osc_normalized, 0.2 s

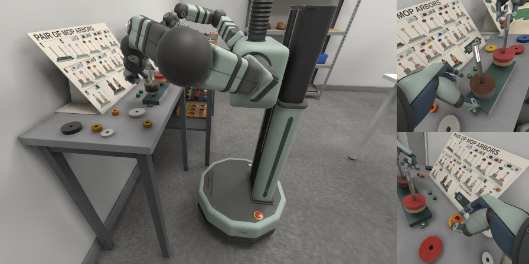R 496 -193 945, -20 46 -87, 91 42 1, 11, tips 12 20 104, 13 51 105, 5 38 53, -9 35 47. L 463 96 908, -21 -45 -87, -91 41 1, 44, tips 13 0 105, 13 -78 105, 5 -37 56, -8 -35 50. Base. Camera 177 740 1150, 9 -81 -57, -99 -11 0

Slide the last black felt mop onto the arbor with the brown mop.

[-0.067, 0.204, 0.182, 0.000, 0.000, 0.000, 1.00, 0.000, 0.000, 0.000, 0.000, 0.000, 0.000, 0.000, 0.000, 0.000, 0.000, 0.000, 0.000, 0.151, 0.209, 0.024, -0.001, 0.001, 0.036, -0.40, -0.001, 0.026, -0.006, 0.000, -0.028, -0.006, 0.000, 0.003, 0.017, 0.000, 0.006, 0.017, 0.000, 0.000, 0.000]
